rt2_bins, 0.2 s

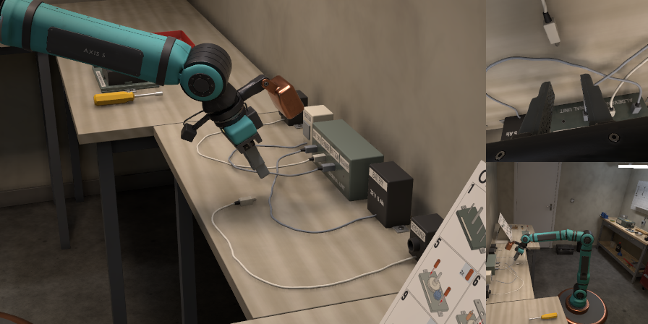R 668 -298 933, 44 -4 -90, 9 100 0, 32. Camera 61 -1585 1567, 37 84 -40, 91 -41 -2

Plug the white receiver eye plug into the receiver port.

0 108 128 124 130 128 131 181
